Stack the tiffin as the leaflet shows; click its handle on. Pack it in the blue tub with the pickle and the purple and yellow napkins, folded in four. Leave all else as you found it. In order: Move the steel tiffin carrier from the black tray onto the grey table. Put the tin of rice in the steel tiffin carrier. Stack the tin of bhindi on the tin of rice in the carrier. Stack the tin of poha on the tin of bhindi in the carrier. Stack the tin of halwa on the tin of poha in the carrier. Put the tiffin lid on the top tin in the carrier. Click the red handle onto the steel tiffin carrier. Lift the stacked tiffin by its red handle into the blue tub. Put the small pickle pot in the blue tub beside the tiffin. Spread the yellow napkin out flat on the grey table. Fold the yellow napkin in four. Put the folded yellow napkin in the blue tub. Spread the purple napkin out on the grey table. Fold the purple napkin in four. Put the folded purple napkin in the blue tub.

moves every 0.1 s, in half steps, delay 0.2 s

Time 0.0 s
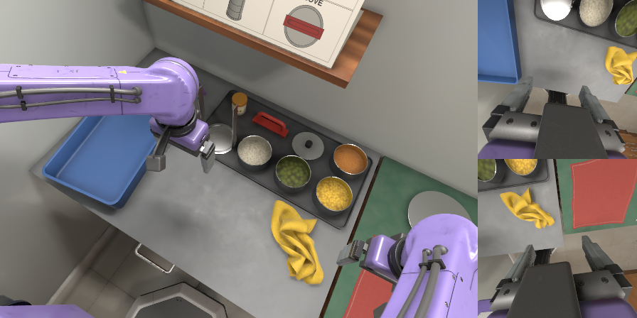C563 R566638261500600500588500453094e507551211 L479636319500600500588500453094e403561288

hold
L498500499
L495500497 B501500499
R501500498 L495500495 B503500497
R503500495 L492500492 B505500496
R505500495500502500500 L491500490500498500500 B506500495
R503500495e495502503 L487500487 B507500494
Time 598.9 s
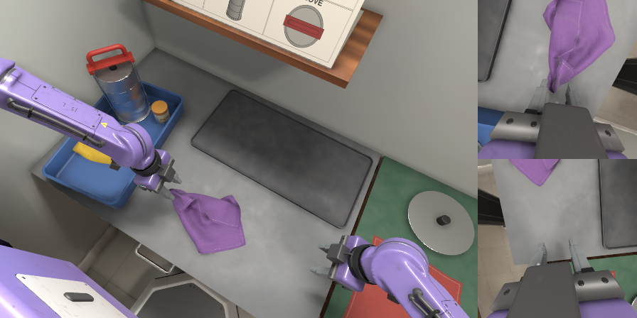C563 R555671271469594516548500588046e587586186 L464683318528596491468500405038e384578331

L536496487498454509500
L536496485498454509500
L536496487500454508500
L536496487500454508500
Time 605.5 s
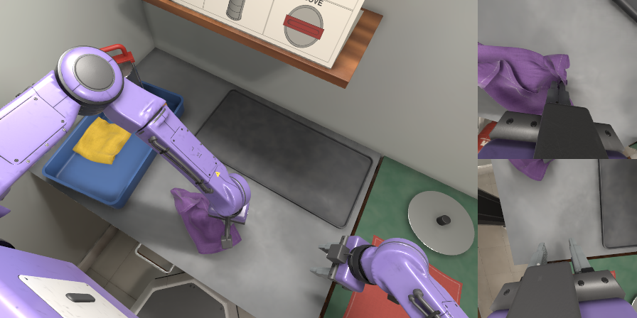C563 R555671270469594516548500588046e587587186 L502699301501600500597499477003e444589329

hold
hold
L500500500500500500500
hold
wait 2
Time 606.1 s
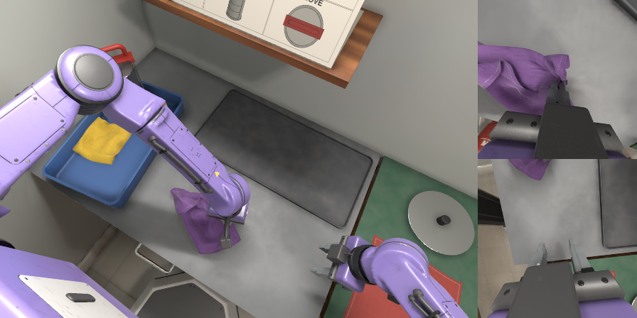C563 R555671270469594516548500588046e587587186 L501699301500600500597500477003e444589329

hold
L500500500
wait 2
L500500500500500500537
L498502500
L498504500
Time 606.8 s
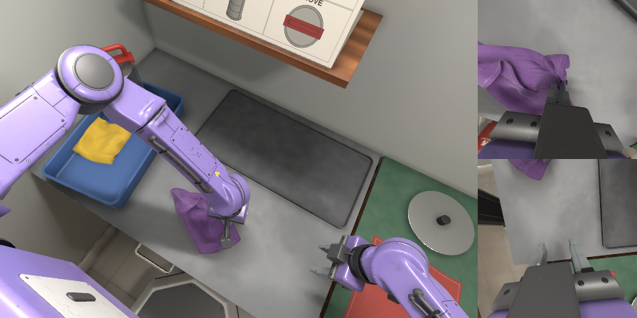C563 R555671271469594516548500588046e587587186 L501699301500600500597500477003e444589329

hold
L498504500
hold
L502504501
L504502501
L506502499
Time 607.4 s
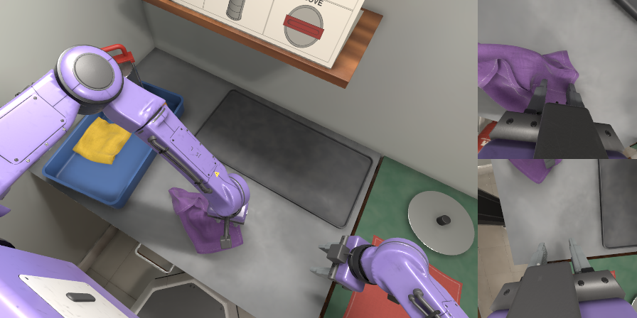C563 R555671270469594516548500588046e587587186 L501699301500600500597500477040e444589329

L506498499
L506494499500498500500
L507486496500496500500
L507474496500492500500
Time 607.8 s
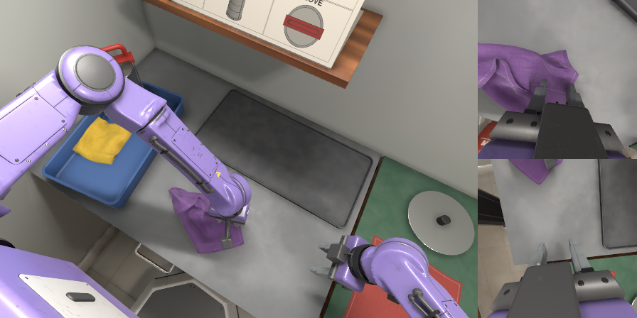C563 R555671271469594516548500588046e587587186 L502699301500600500597500477040e444589329

L506466492500486500500
L505462486500482500500
L505468478500474502500e509482496
L504476466500466502500
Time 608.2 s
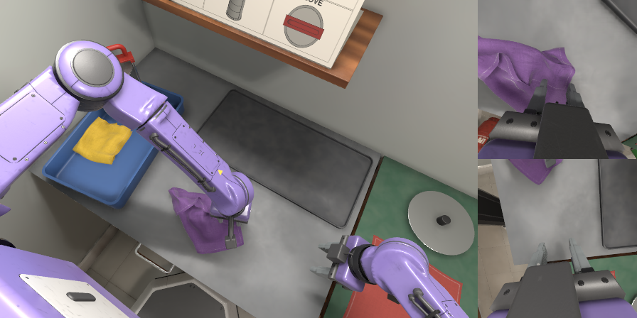C563 R555671271469594516548500588046e587587186 L503694300500600500598500483040e445586329

L506484457500460500500
L505488453500456500500
L506492455500460500500
L504494464500468500500
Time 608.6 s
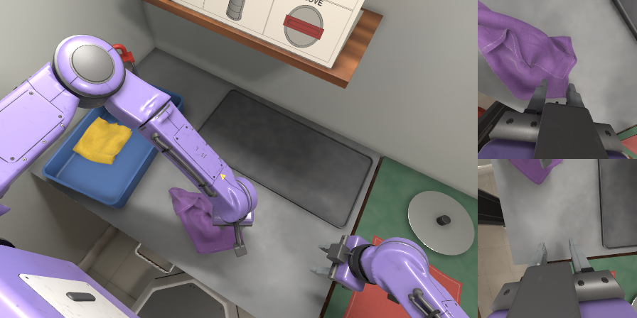C563 R555671271469594516548500588046e587587186 L504690295500600500600500502040e447583328

L503496477500480500500
hold
L499500494498496500500
hold
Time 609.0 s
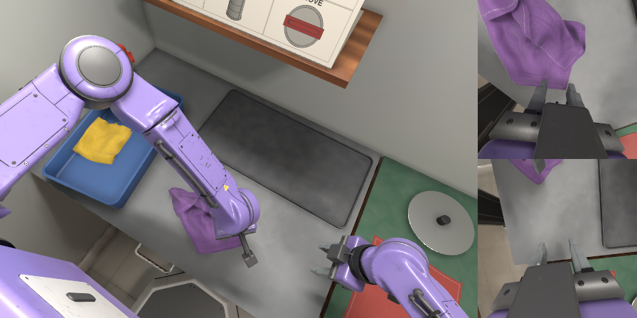C563 R555671271469594516548500588046e587587186 L505689289500600500598500519040e451581325

hold
hold
L500502500500500500495
L500506500
L501512498502502500500e502514500
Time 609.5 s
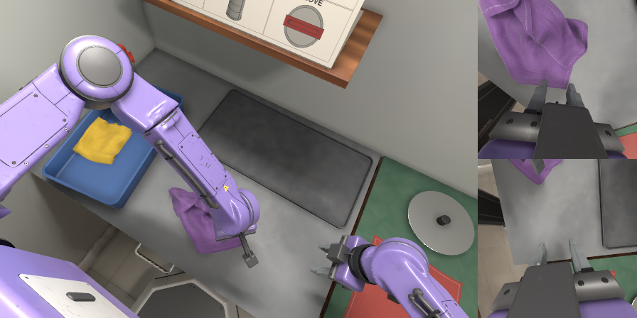C563 R555671271469594516548500588046e587587186 L505689289499600499598501520040e451581325

L501518496502504500500
L503524495
L502528493500504500500
L501530494500504498500
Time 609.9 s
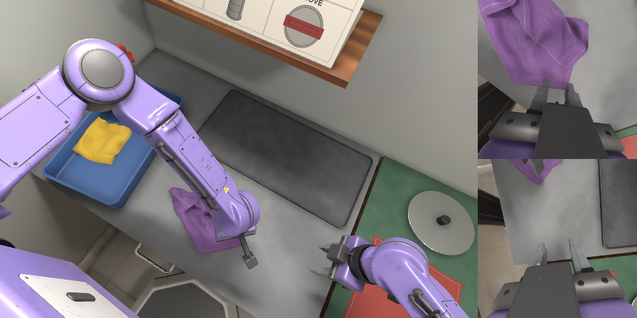C563 R555671271469594516548500588046e587587186 L505691288500600500598500519035e452583325

L501526494500506498500
L501520498
L501514498
hold
